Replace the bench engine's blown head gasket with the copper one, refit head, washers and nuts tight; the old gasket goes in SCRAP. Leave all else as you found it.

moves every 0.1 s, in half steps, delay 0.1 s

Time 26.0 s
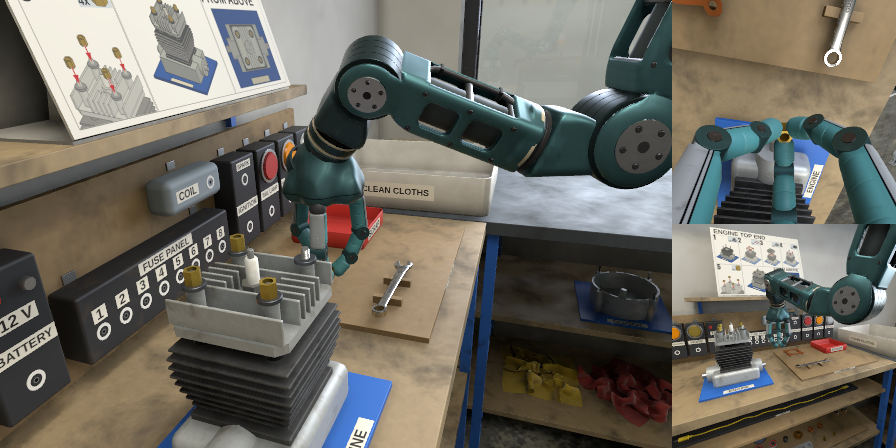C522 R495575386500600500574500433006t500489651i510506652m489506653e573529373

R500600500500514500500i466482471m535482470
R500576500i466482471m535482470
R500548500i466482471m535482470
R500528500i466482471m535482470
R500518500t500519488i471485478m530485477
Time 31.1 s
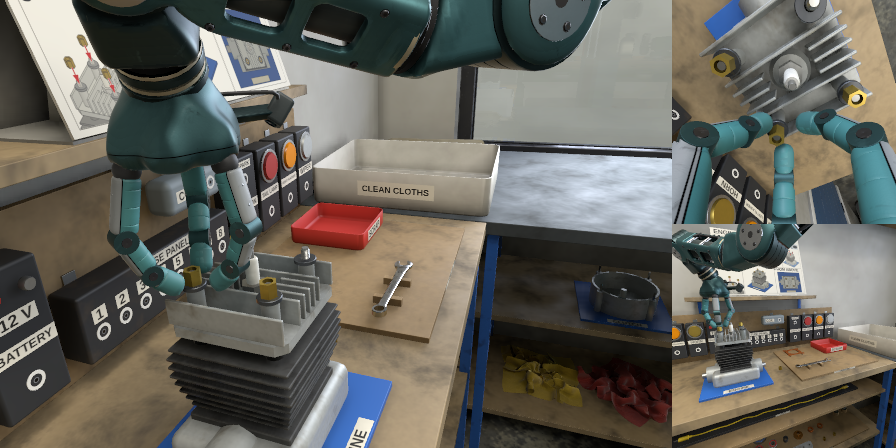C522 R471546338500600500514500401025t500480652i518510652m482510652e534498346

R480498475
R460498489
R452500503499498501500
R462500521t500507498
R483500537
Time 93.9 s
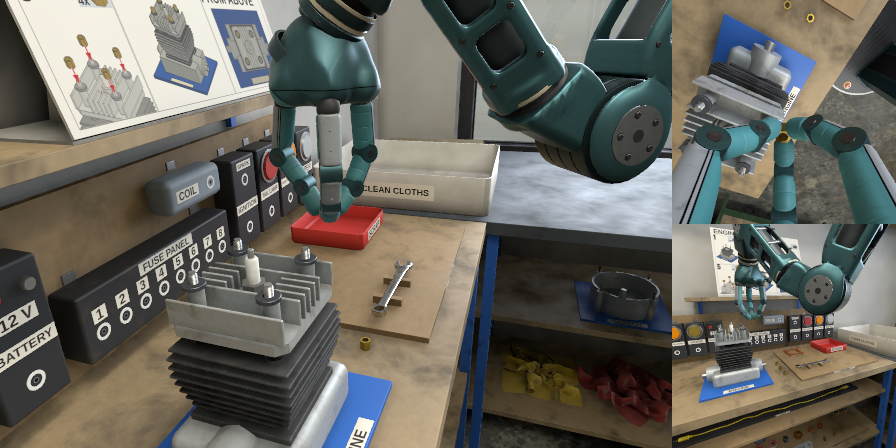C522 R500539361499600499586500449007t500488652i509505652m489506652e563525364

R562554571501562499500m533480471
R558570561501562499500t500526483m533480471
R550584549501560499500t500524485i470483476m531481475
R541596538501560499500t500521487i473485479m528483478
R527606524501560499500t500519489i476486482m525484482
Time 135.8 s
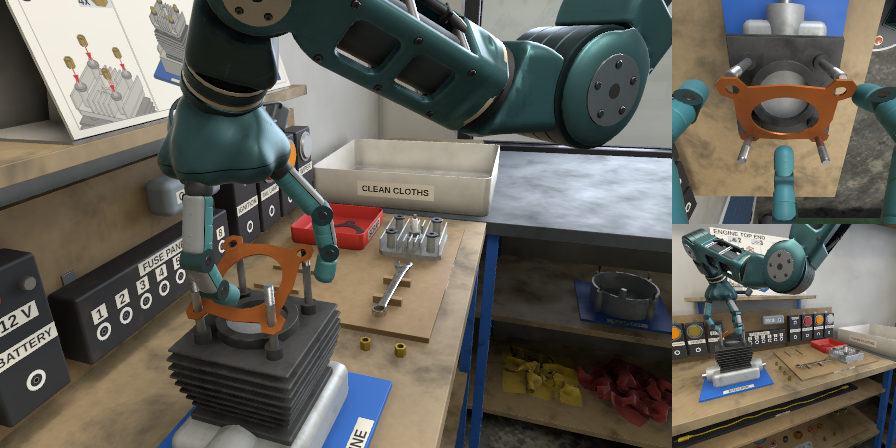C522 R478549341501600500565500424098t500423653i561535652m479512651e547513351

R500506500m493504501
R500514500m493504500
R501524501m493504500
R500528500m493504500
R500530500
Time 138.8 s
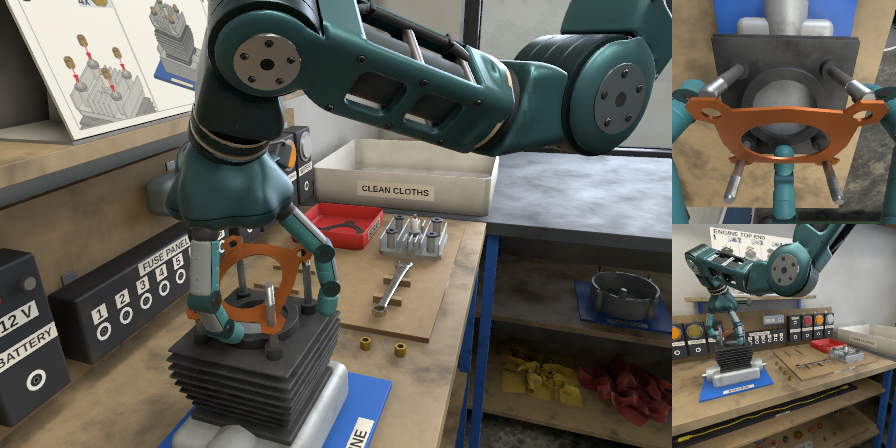C522 R478557341501600500565500424098t500423653i561535652m479512652e548514352

R500484500m496502499
R499482499m497502500
R500484500m501499500
R501486501m505497500
R501488501m504497501
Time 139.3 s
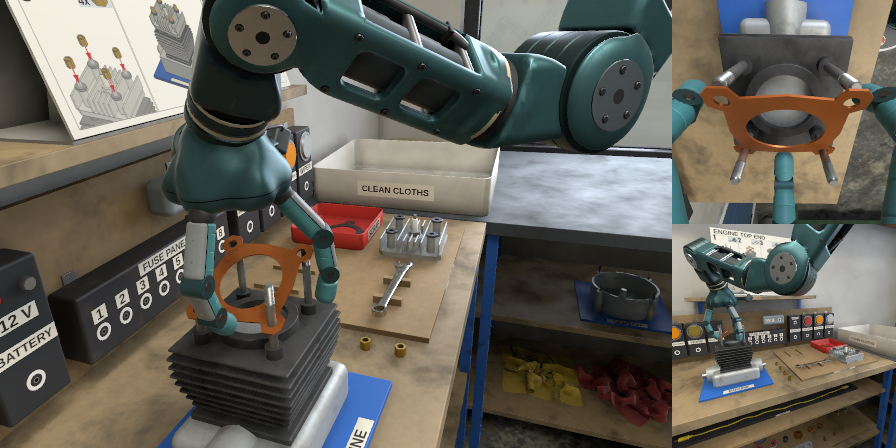C522 R478553341501600500565500424101t500423653i561535652m475515653e548514352

R500488503m504497501
R500488500m505497501
R500490500m502499500
R500492500m500500499
Rm498501499
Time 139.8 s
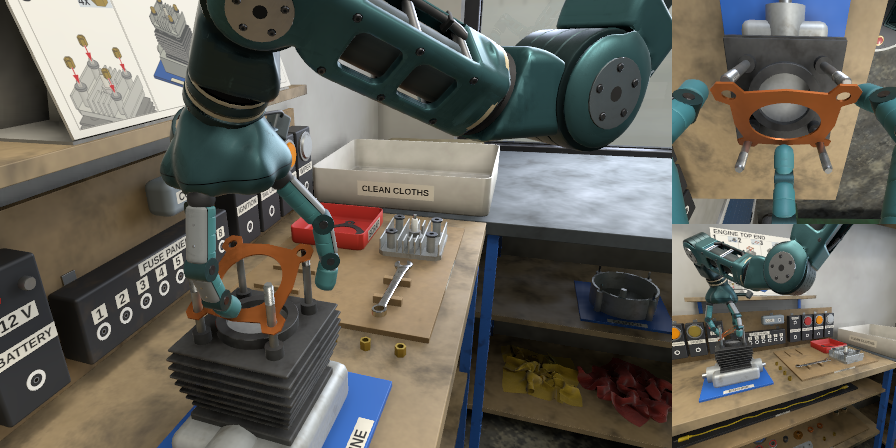C522 R478550341501600500565500424097t500423653i561535652m480512653e547513352

hold
hold
Rm505497501
Rm505497501
Rm505497500
Rm505497499
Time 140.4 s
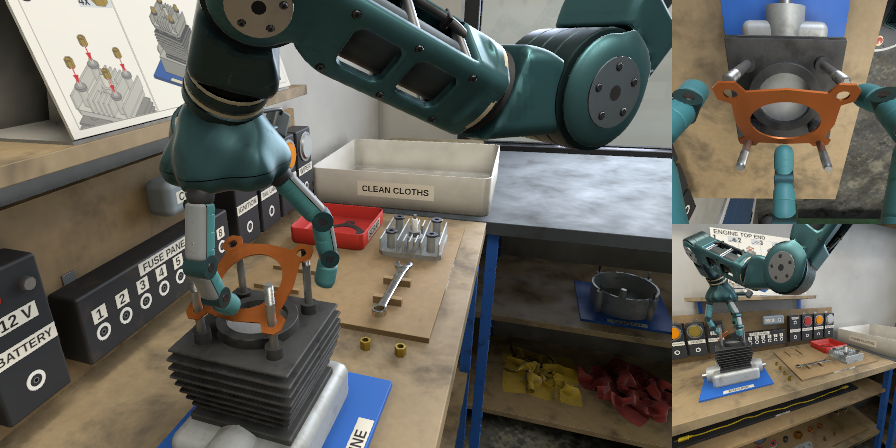C522 R478550341501600500565500424096t500423653i561535652m482510654e547513352

hold
hold
hold
hold
hold
R497502492507502499500t500502500
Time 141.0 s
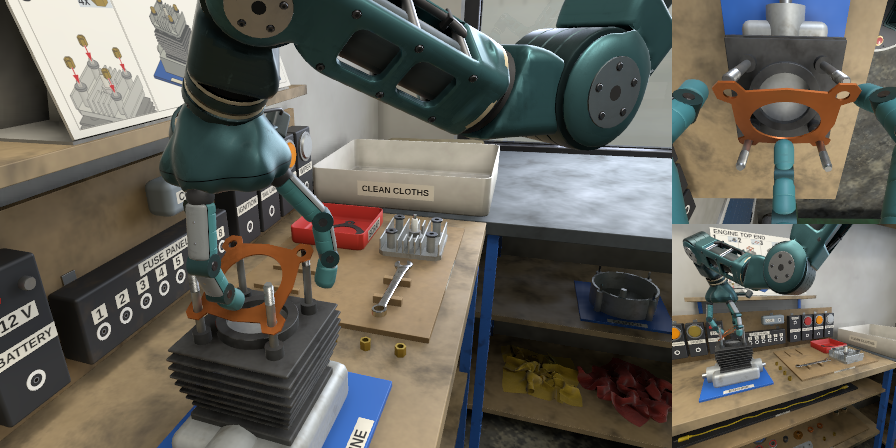C522 R478550341501600500565500424093t500423653i561535652m486508653e547513352

R494504483516502496500
R491506475521502493500t500502500
R491508472525502491500
R493514476525502491500
R494520486521500493500
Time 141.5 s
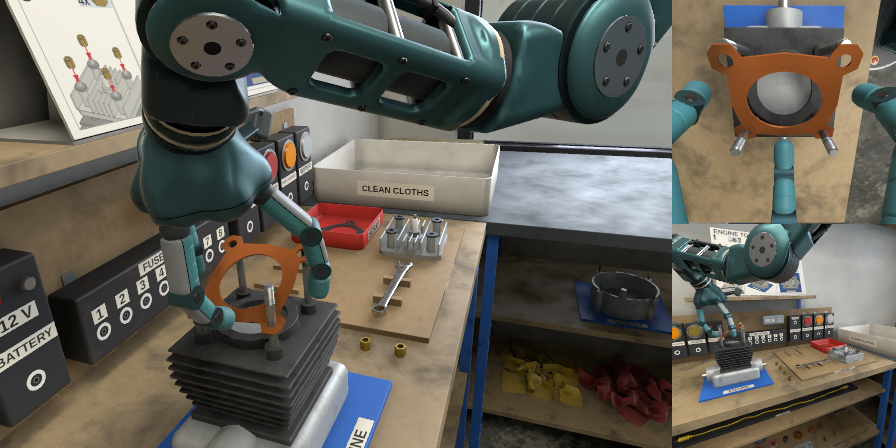C522 R476553336508598520564510424091t500425653i561535652m486508653e541504342

R499520496517500494500
R501516501511500497500
R503510508507500499500
R504504513
R506502514
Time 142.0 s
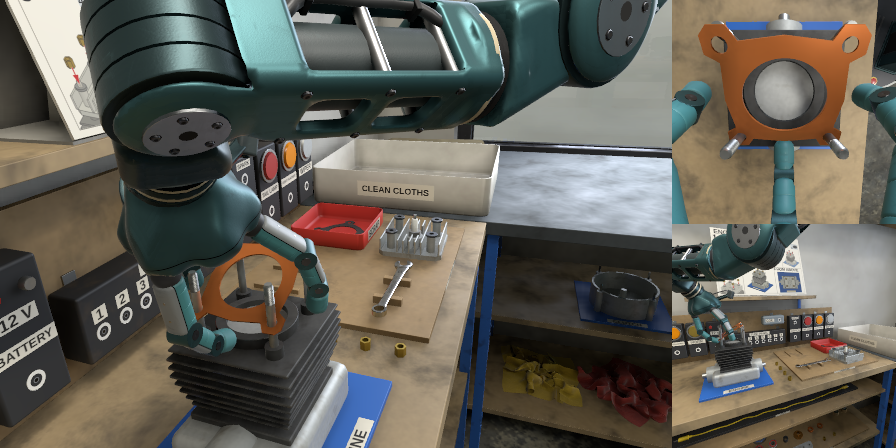C522 R476556337511595529564516425091t500425653i561535652m486508653e539500339

R506500514
R504496510
R501490504
R501488501
R500488500
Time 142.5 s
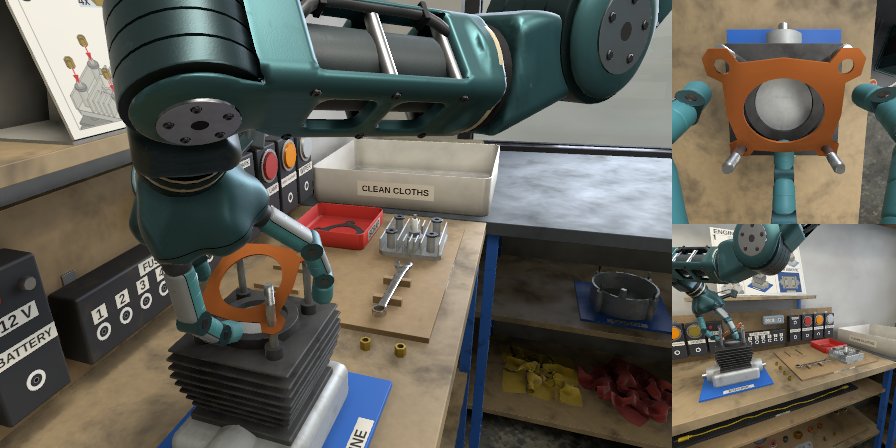C522 R477555339511595529564516425093t500425653i561535652m484509654e540502341

R500488500m504498498
R500486500m507496496
R500484500m511494494
R501484501m514492493
R501486504
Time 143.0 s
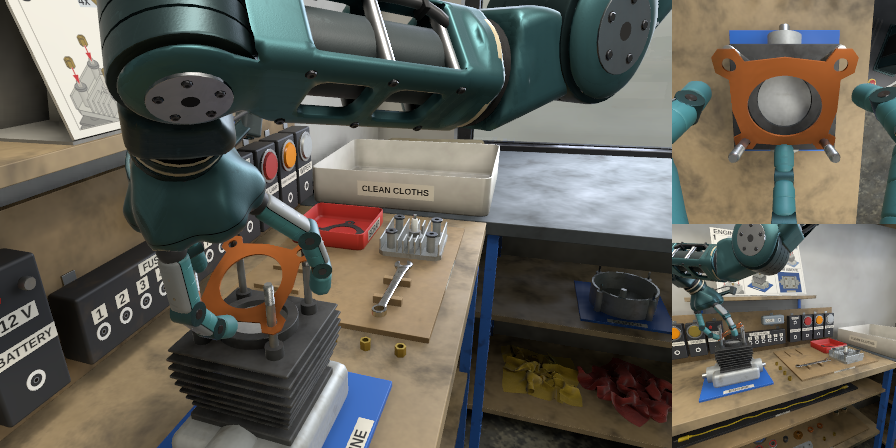C522 R477552338511595529564516425091t500425653i561535652m486508652e540502341

R503490506
R501488504
R503486503
R501484501
R501484501
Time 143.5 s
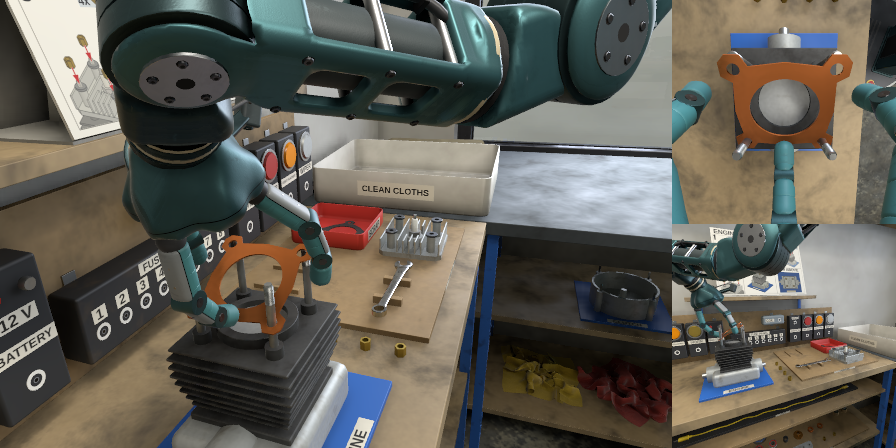C522 R477550339511595530565516425094t500425653i561535652m483510655e540502341

hold
R503494500
hold
hold
hold
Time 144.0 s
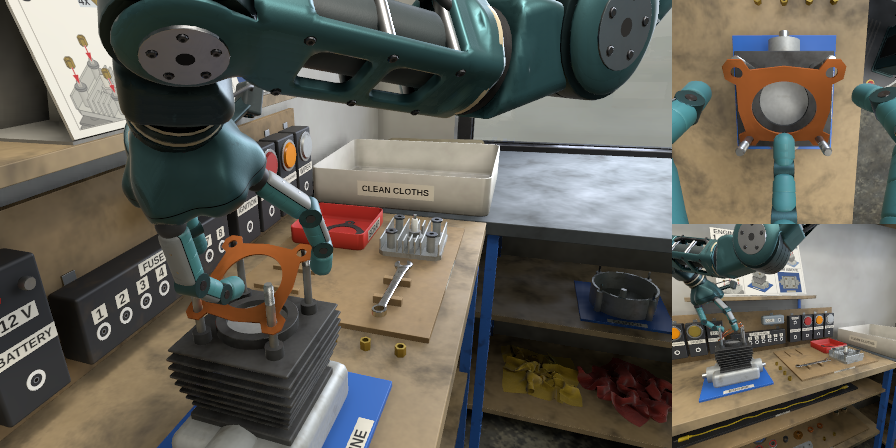C522 R477548339511595529564516425084t500425653i561535652m495503648e540502341

hold
R503500500
hold
hold
hold
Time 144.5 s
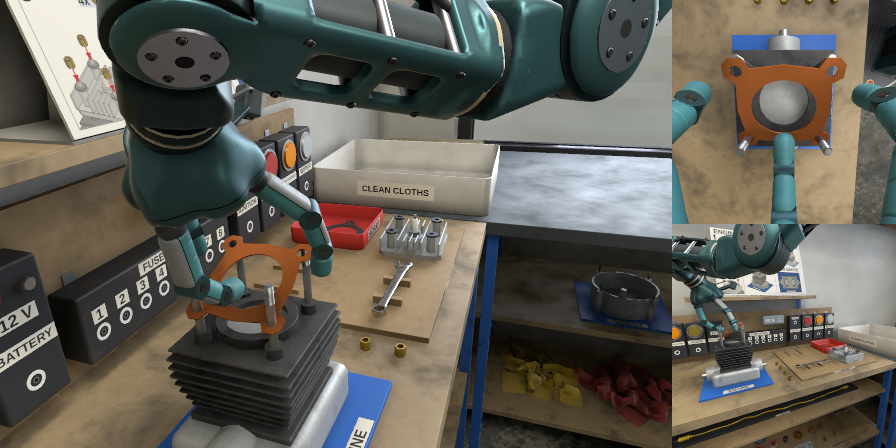C522 R477549339511595529564516425084t500425653i561535652m495503648e540502341

R500488500
R500474500
R500466500
R503468500
R501480501
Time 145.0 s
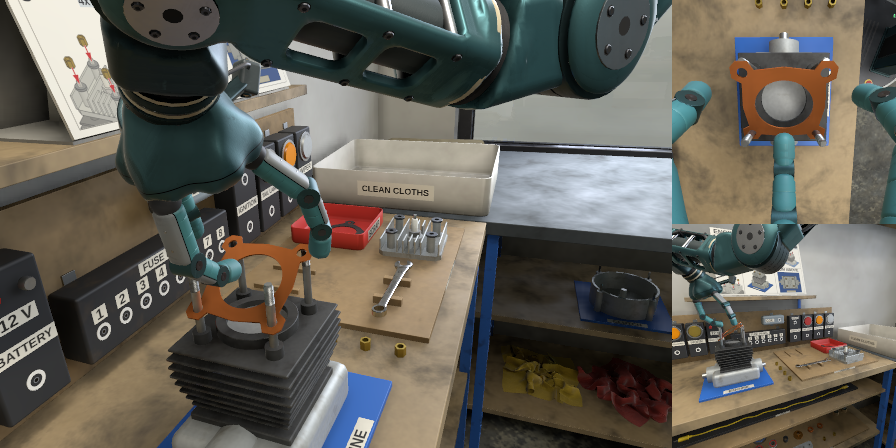C522 R477542338511595529564516425084t500425653i561535652m495503648e539501340

R500494500
hold
hold
Rt500512500i491495500m499501501
Rt500531502i482490502m495503504
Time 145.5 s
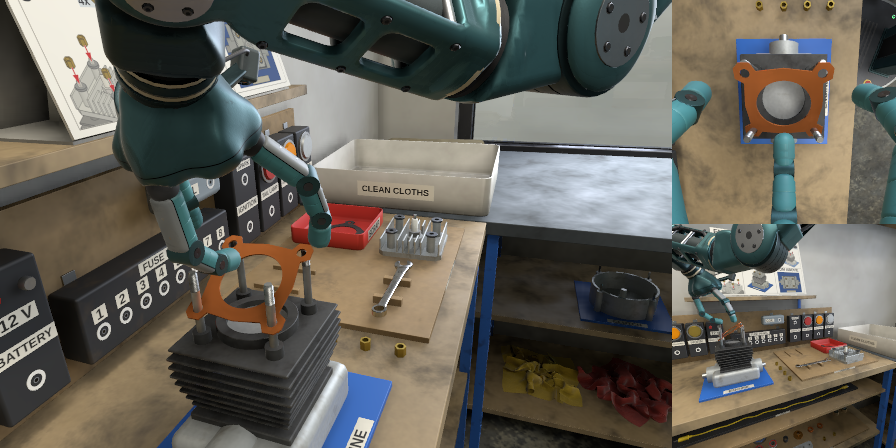C522 R477542338511595529564516425082t500427653i560535652m495503648e539501340

Ri482490501m494504504
Rt500523501i483490500
Rt500520500i484491499m497502502
Rt500519499i486492499m498501501
Rt500519499
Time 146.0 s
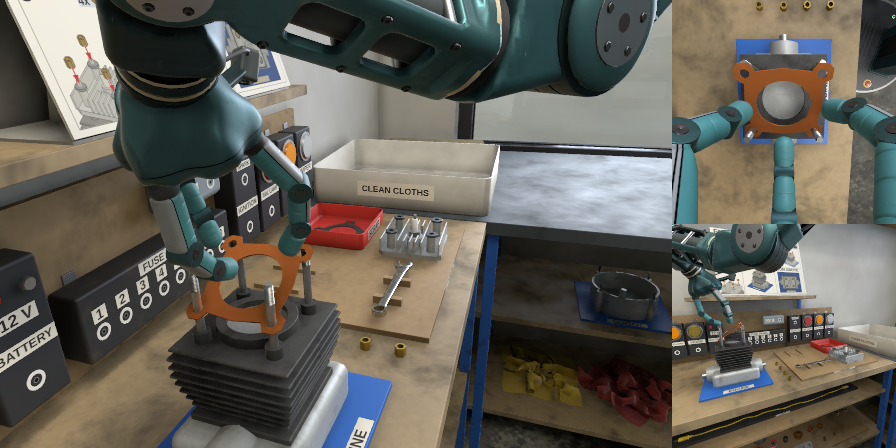C522 R477542338511595529564516425040t500468655i534520653m489507652e539501340

Rt500514498i494497500
hold
Rt500504499
hold
hold
R500500497497484494500
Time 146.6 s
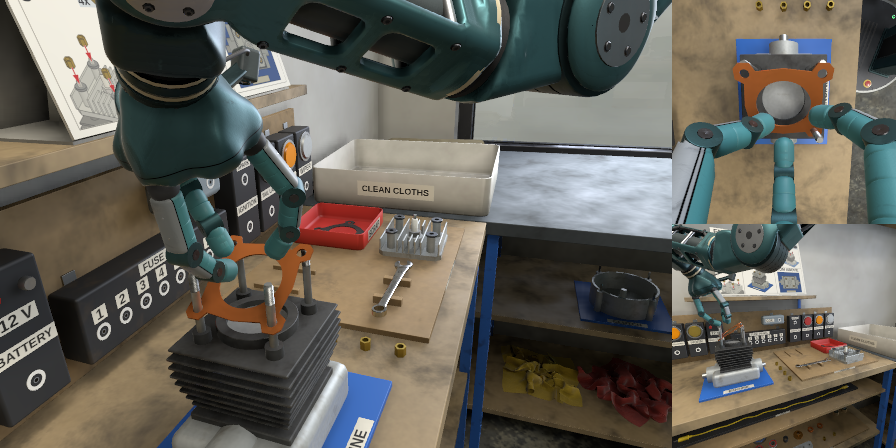C522 R477542338511595529564516425027t500482653i529516653m488507652e539501340

R499498493494466489500
R497498492493452482500
R497496489494440477500
R496496487496436476500
R496498487499436476500
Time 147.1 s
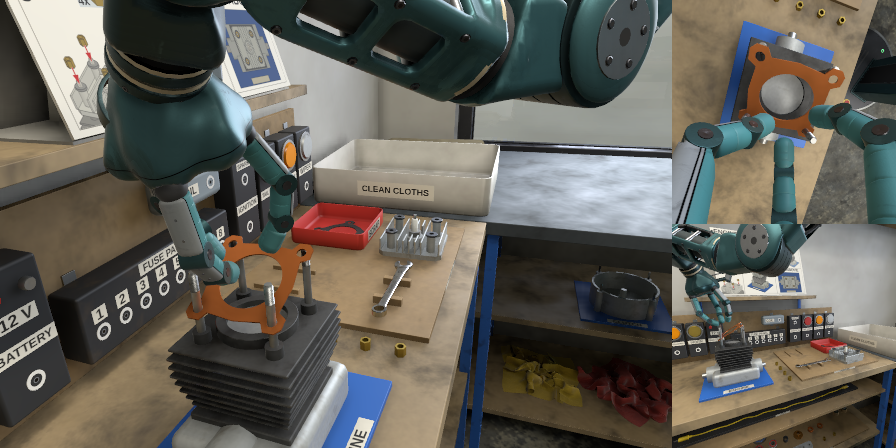C522 R477541336514594530592499462027t500482653i529516653m488507652e541504342

R496500487501434476500
R499502487503438477500
R500510492503460486500
R499520496500484494500
R501528499500496497500
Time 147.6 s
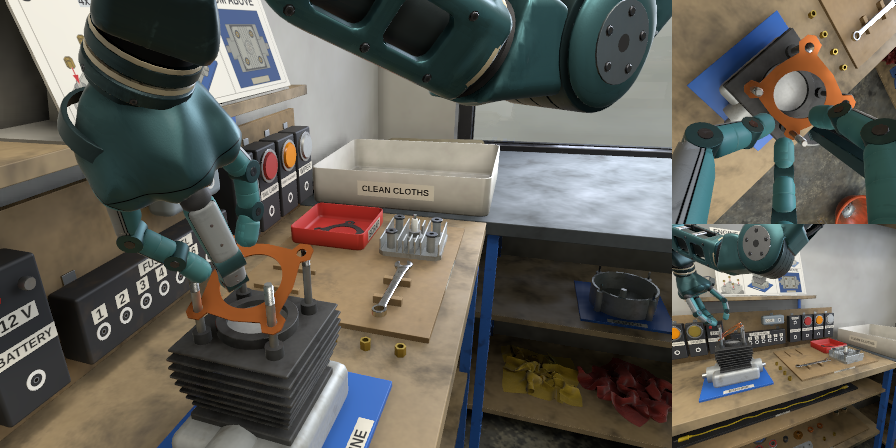C522 R476543333514591538598483504027t500482653i529516653m488507652e541504342

R500532500
R500534500
R500532500
R500532500
R500532500
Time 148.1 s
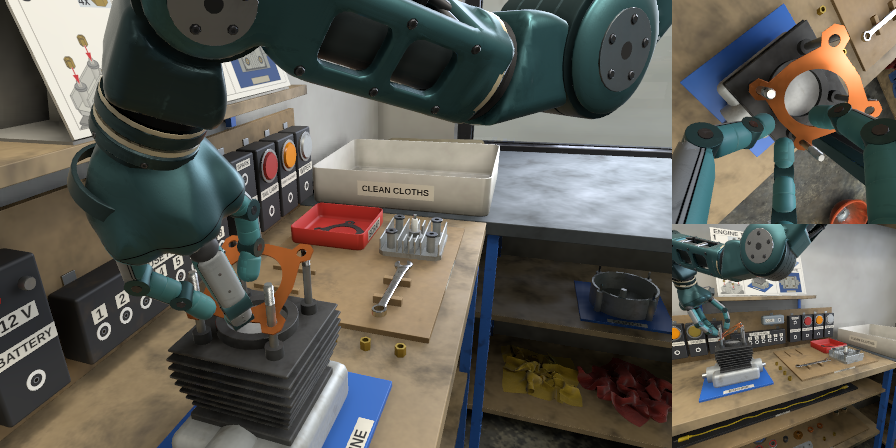C522 R476551333515591538598482504027t500482653i529516653m488507652e542505343

R501528501
R501524504
R503514508
R504504513
R504498513
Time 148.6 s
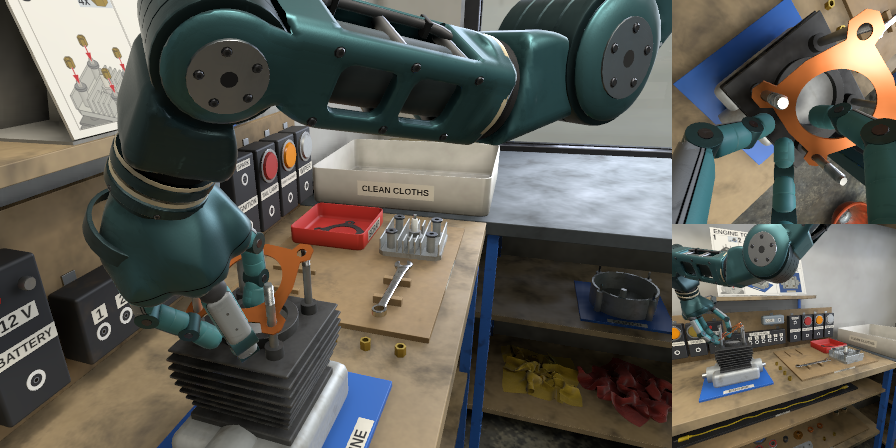C522 R476557334515591538598482504027t500482653i529516653m488507652e543507344

R506496511
R503494508
R501494504
R500492503t500501500
R501490501
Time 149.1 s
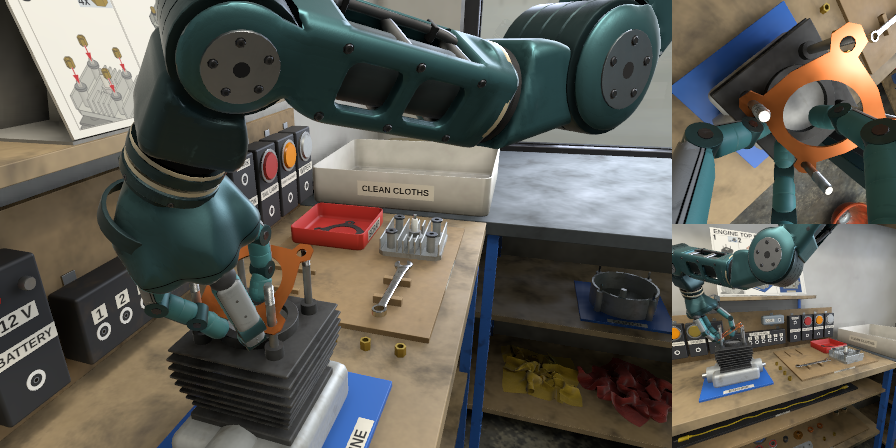C522 R477556336515591538598482504028t500481653i529516653m488507653e544509345

R500490503t500503499
R500488503t500505498
R501486504t500507497
R503484503t500508495m503498498
R503484506t500510494m505497497
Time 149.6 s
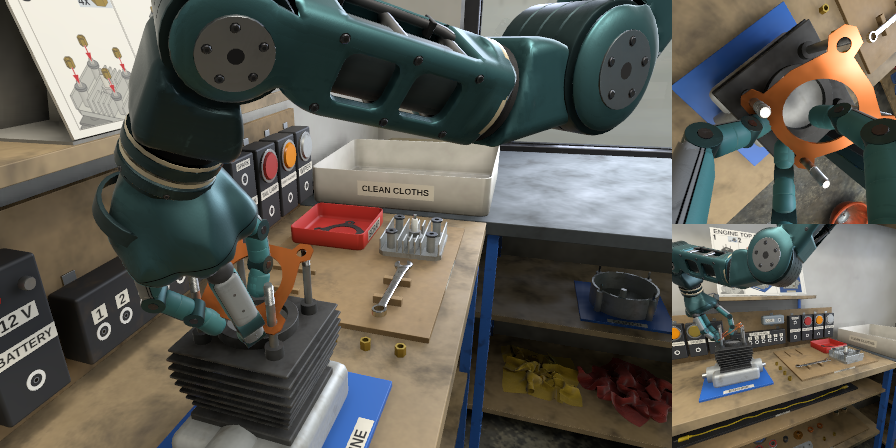C522 R477555336515591538598482505030t500480653i529516653m486508654e544508345

R503484506t500512493m507496496
Rt500512494m508496496
Rt500496503m501500500
Rt500494505m499501502
Rt500493506m498501503
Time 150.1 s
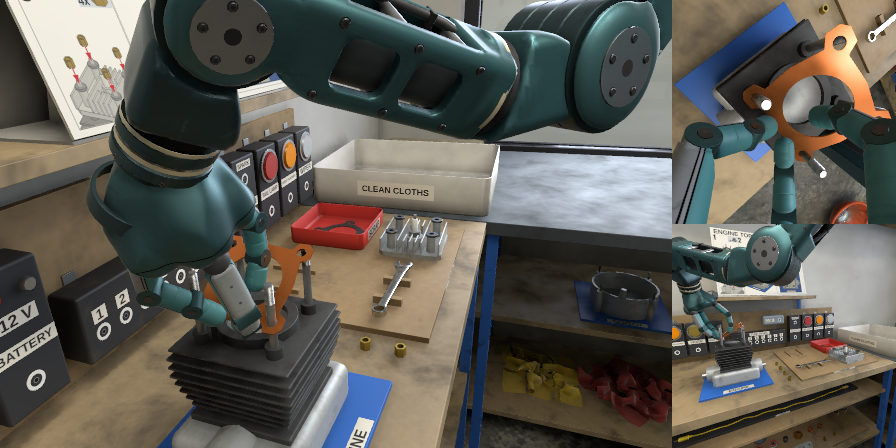C522 R477553335514592537598483505026t500483652i529516653m488507652e544508345

Rt500492505m497502503
R501504504503502500500
R499506499504502499500t500495500m499500500
R496506493506502497500
R493506487508502497500t500506495m503498497
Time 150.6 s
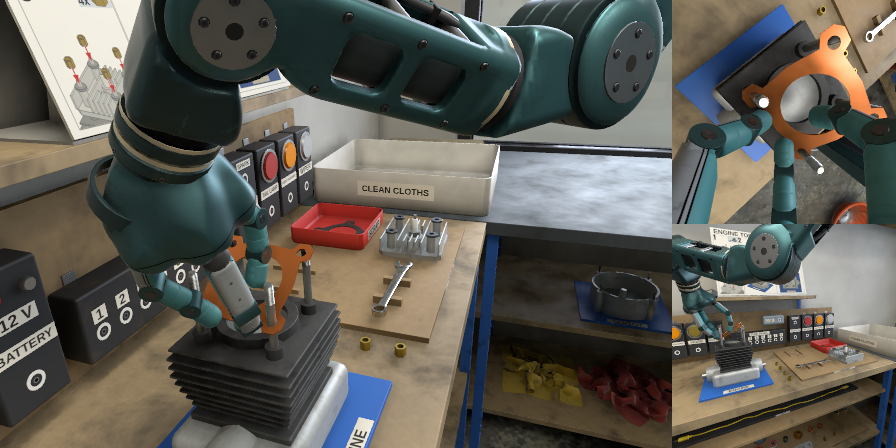C522 R477553335515591540598482503032t500477655i529516653m486508654e543506343

R494512486516502496500t500509494m502499498
R500518492520500494500t500506497
R501518499513500496500t500501500
R503514506504500499500t500498502
R503508511
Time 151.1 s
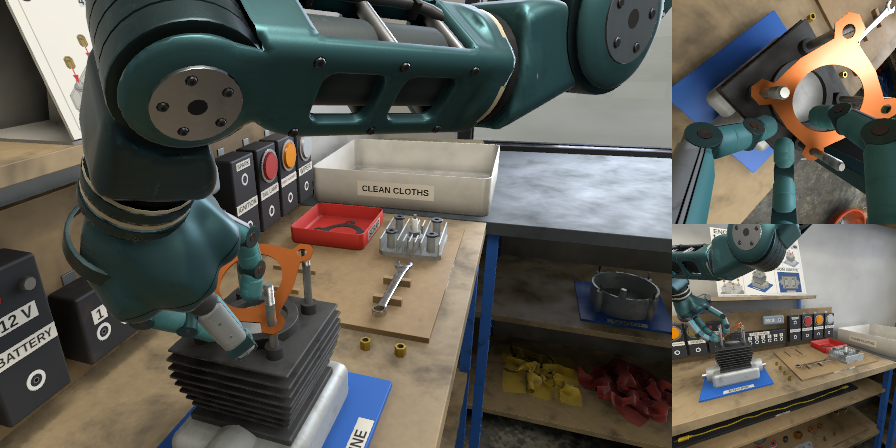C522 R476556333519585550598478500026t500483651i529516653m488507652e539500339

R504504513
R506502511
R503500508
hold
Rm499501501
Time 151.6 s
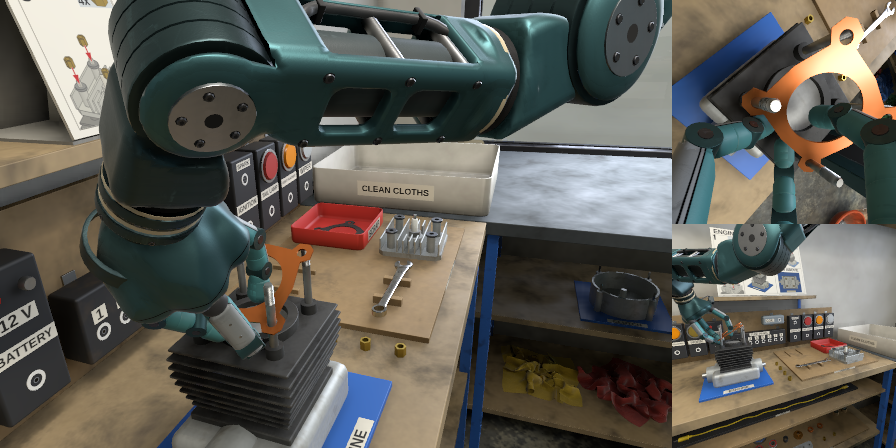C522 R477557336519585549598479500026t500482652i529516653m488507652e541503340

hold
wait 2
R501498501
R503494503m498501501
R501494504
R501494504m500500499
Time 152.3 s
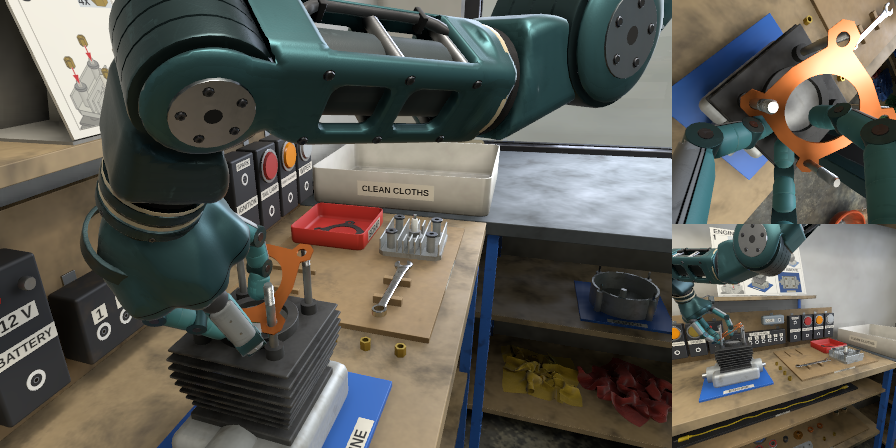C522 R477556336519585549598478500028t500482653i529516653m487508653e541503341

R500494503m501500500
Rt500502500
Rt500503499m501500500
Rt500505499
Rt500506498
R501494504t500506497
R503492506t500506496
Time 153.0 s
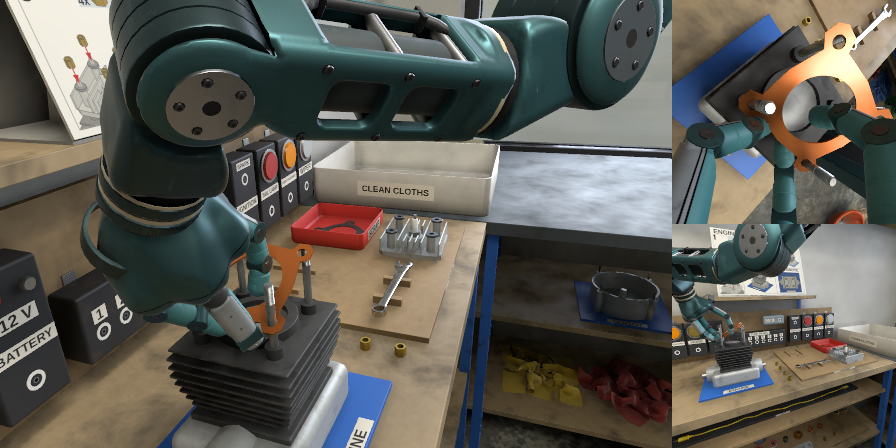C522 R477556336519585549598478500027t500482653i529516653m488507653e541503341

R503490506t500505495
R503488506
Rt500506496
Rt500508497
Rt500510498
Rt500511498m501500499
R501488507t500512498
R503486508
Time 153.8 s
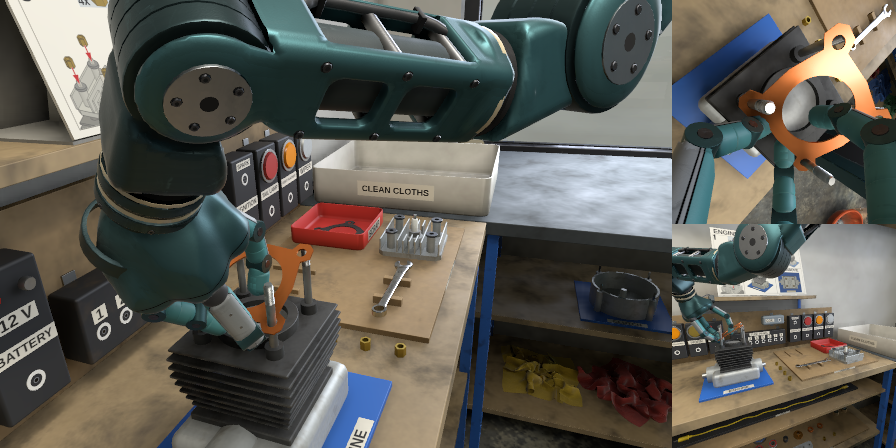C522 R477555336519585549597478501027t500482653i529516653m488507653e541504341

R506484508
R507484510
R506482511
hold
Rt500500496
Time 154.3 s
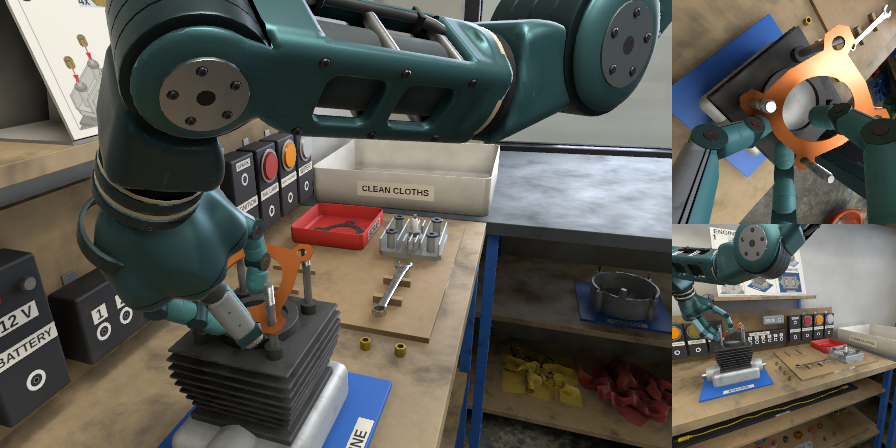C522 R477555336519585549597477501028t500482655i529516653m486508653e541504341

Rt500498496m504498499
Rt500496496m506497499
Rt500504494m508495498
R501484507t500510494m510494496
R500484506t500517495m511494493
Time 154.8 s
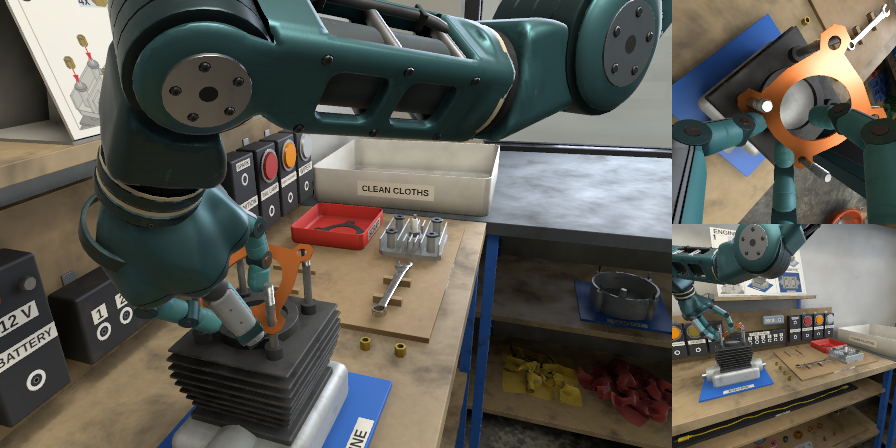C522 R477554336519585549597478501033t500476651i529516653m486508655e541504341

hold
R506486508
hold
hold
R504494507506508503500m496503503
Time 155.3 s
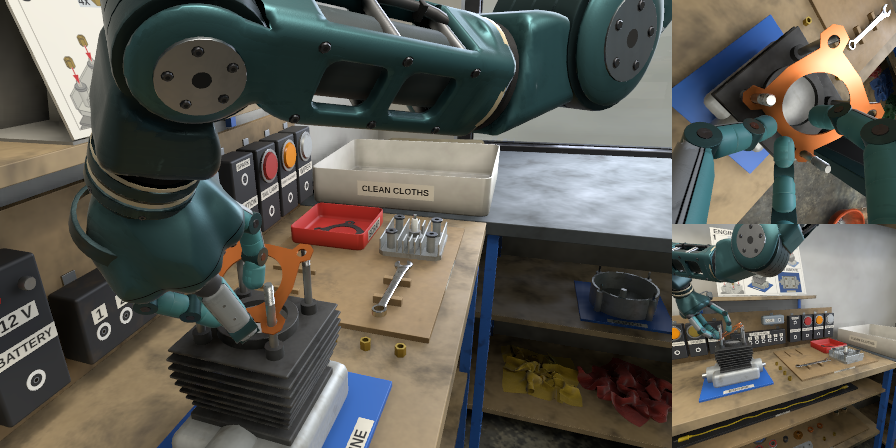C522 R477553335518585549598479500024t500484651i529516653m490506651e541503340

R501490499510516507500m493504504
R500488492510518510500m491505505
R499486487509516511500m492505504
R497486489506510508500m500500499
R501494493503504503500t500504498m504498498
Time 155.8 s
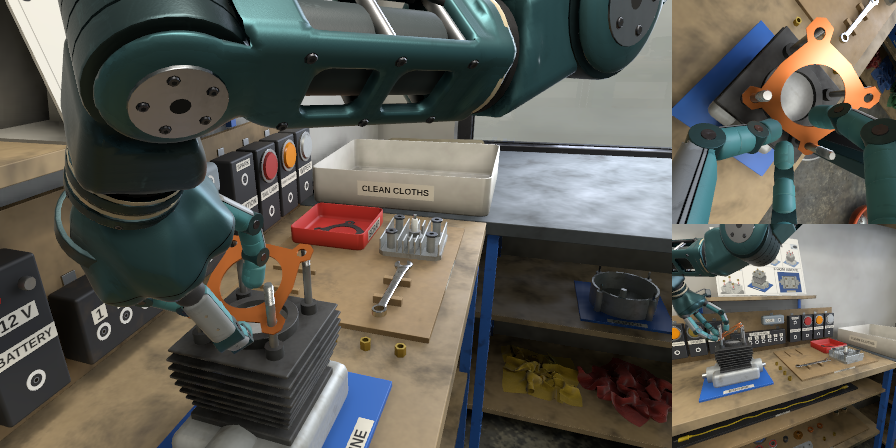C522 R476551333519583552598486487025t500491647i529516653m482510656e538496336

Rm506497497
hold
R499502501
hold
R501498501
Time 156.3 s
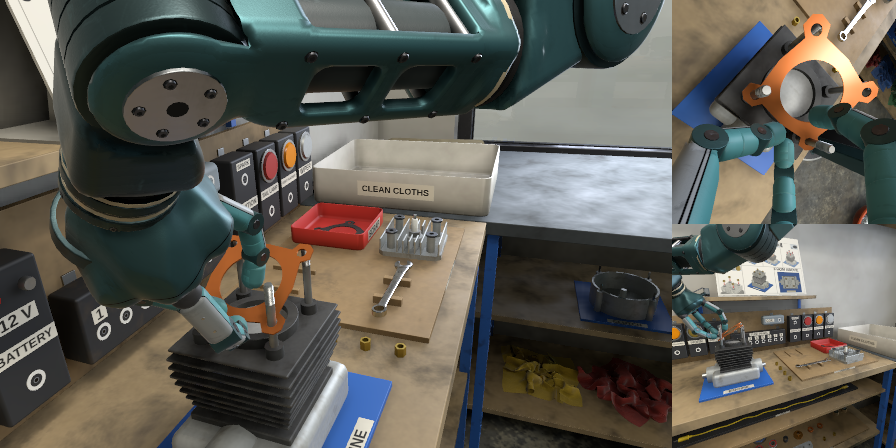C522 R476551333519583553598486486020t500493647i529516653m487507653e538496335

Re500506500
Re500516500
Re500524500
Re500528500
R500498500e499532499
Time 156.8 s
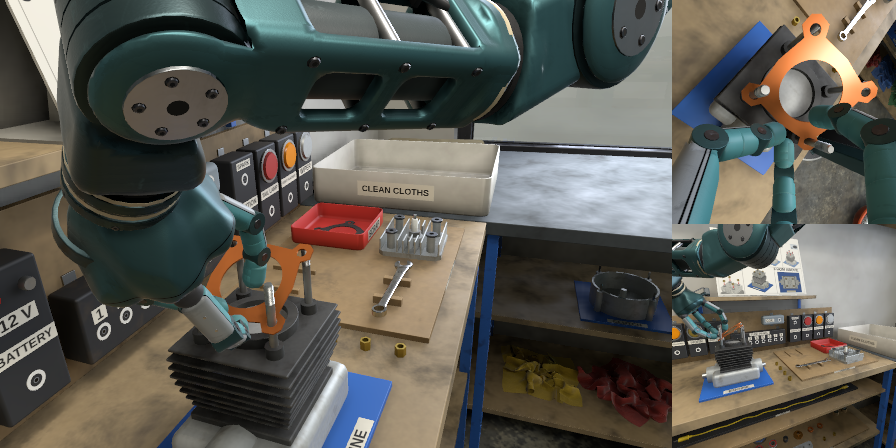C522 R476551332519583552598486486020t500493647i529516653m487507653e538501335

Re497534497
Re496534499
Re496532499
Re494530497
Re494530497
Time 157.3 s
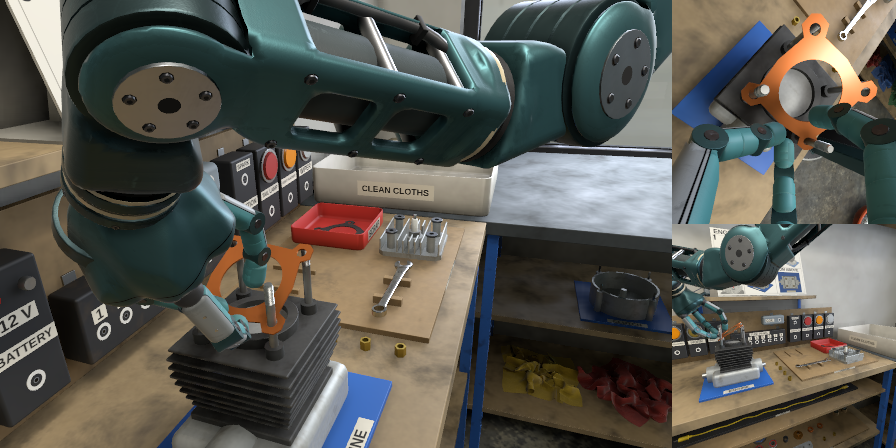C522 R476551332519583552598486487020t500493647i529516653m487507653e537510335

Re494528497
R500500500e494522497
Re494516497
hold
Re497506500
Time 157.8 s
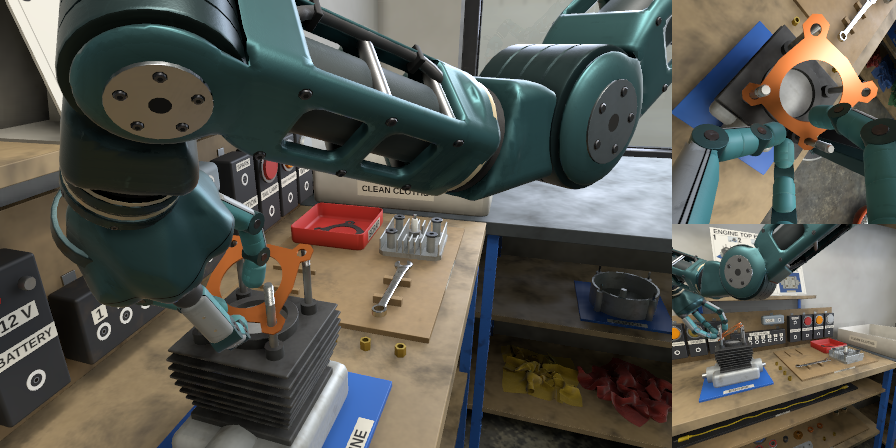C522 R476551332519583552598486486020t500493647i529516653m487507653e537516334

hold
hold
hold
hold
Rt500480506i503502500m502499500
Rt500478507
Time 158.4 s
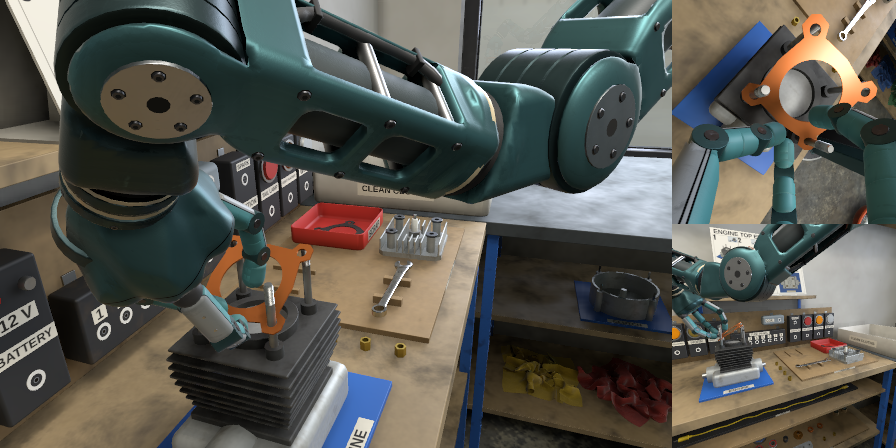C522 R476551332519583552598486486022t500490648i529517653m488507653e536516334

Rt500475508
Rt500474504
Rt500474503
Rt500473501
Rt500473498
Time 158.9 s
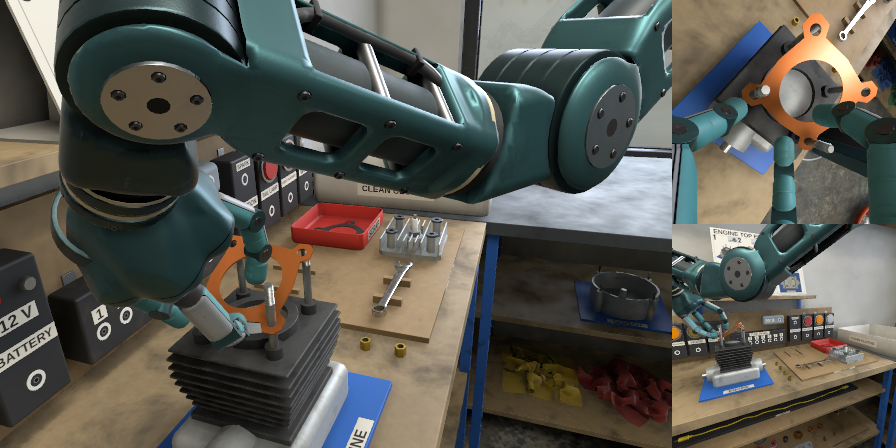C522 R476551332519583553598486486054t500443657i532518653m489506653e536516334

Rt500477497
Rt500481497
Rt500487498
hold
Rt500496499
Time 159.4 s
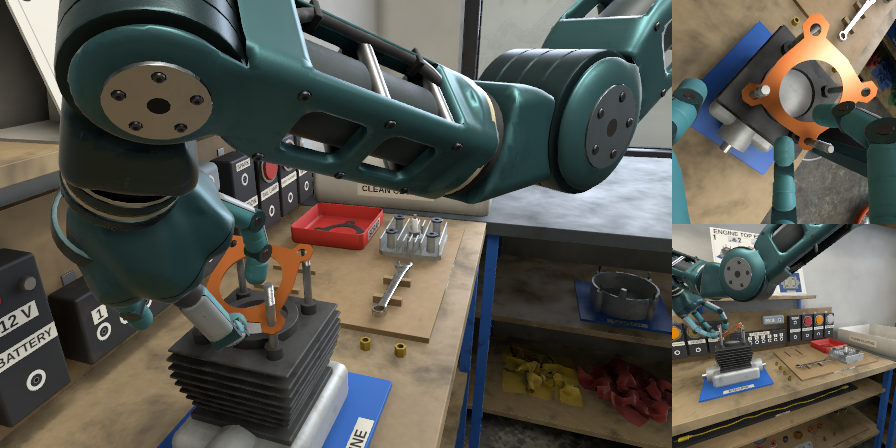C522 R476551332519583552598486486070t500419653i532518653m489506653e536516334

hold
R500506500508500497500
R501512499516500493500
R501518496523502491500
R501520496525502491500
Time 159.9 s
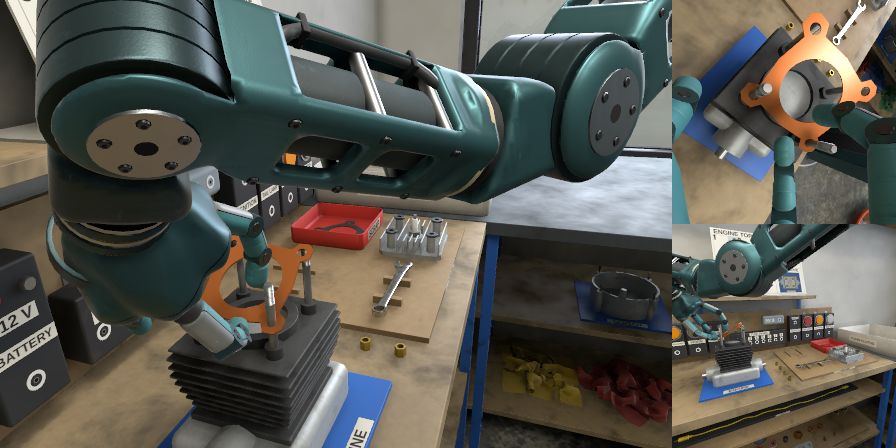C522 R476554333523576561597483484071t500418652i532518653m489506653e535511331

R503518500517500494500
R503514506
R504510510
R504504513
R506502514
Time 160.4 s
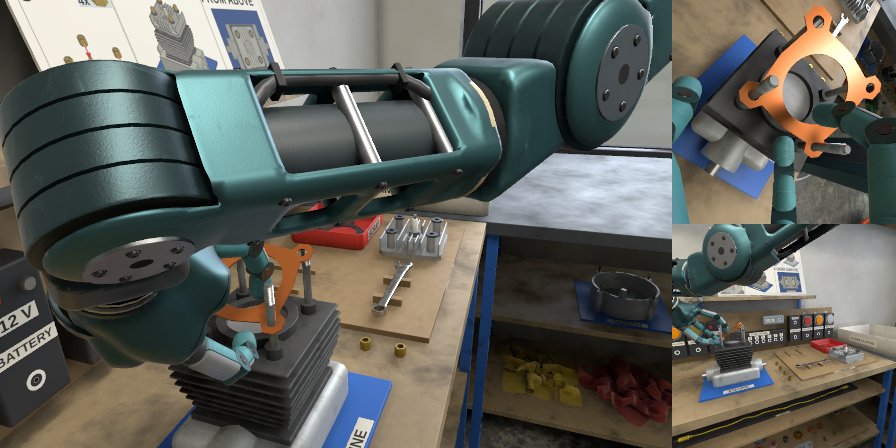C522 R477557334525571566597482483071t500418652i532518653m489506653e534509330

R506500511
R503500508
R503500508
R503502508
hold
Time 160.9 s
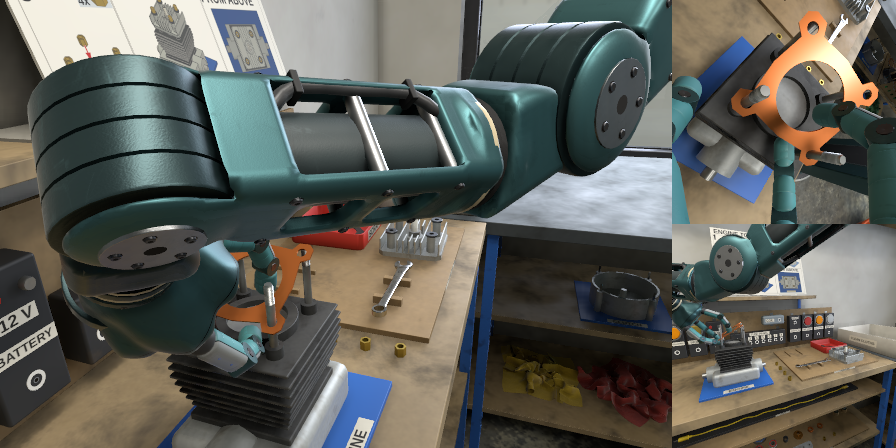C522 R478556336525571566597482483070t500418652i532518653m490506652e535512332

hold
hold
R500496500m498501501
R500492500m496502501
R500490503m498501501
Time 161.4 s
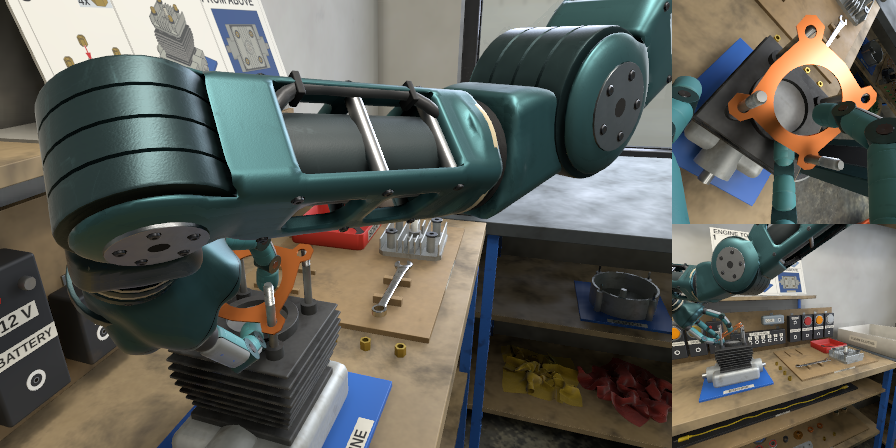C522 R478556336525571566597481483071t500418652i532518653m489506653e535513332

R500488503m500500499
Rm501499500
Rm504498499
Rm507496497
Rm509495496
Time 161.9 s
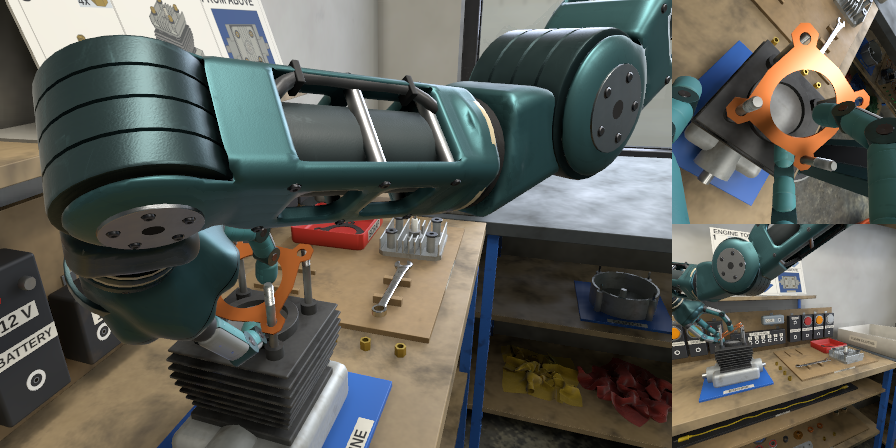C522 R478555336525571566597481483072t500418652i532518653m488507654e536513332

Rm510494494
R500494500m511494493
R500490500m511494493
R500488500m511494493
R501486501
Rm513492492
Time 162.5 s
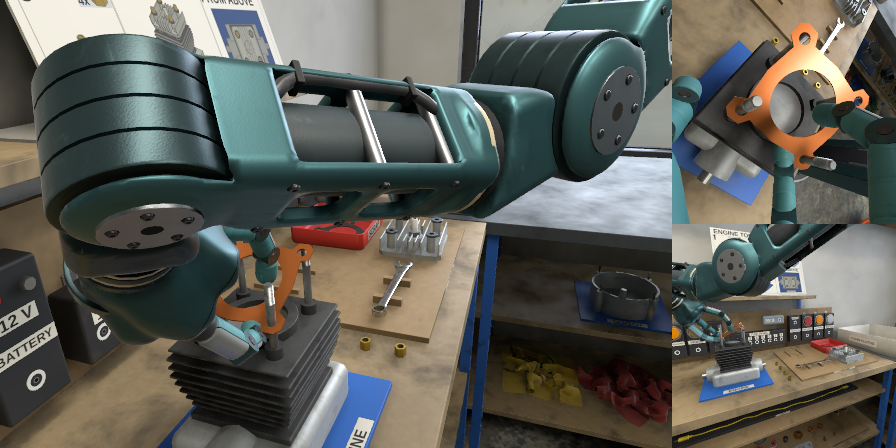C522 R478554337525571566597482483073t500418652i532518653m486508654e536513332

Rm515491491
Rm516491491
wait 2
R503484500
R503480500
Rm516491491
Rm517490491
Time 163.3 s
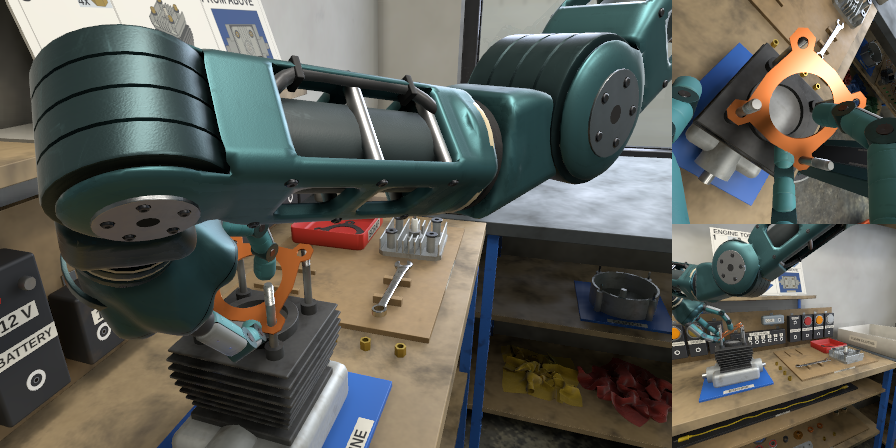C522 R478553337525570567597482483076t500418652i532518653m483510656e536513332

hold
hold
R507492499
R507498499
R506504497
R503510497m516491491
